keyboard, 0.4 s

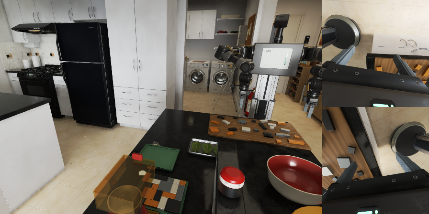R 623 483 1304, 0 100 0, 39 0 92, 110. L 1003 484 1126, 0 100 0, -47 0 -89, 110. Base. Camera 1496, 0 36 93, 100 0 0

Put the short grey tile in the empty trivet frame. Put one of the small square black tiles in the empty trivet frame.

R> w1 L> a1 B 32 -2 -6.9
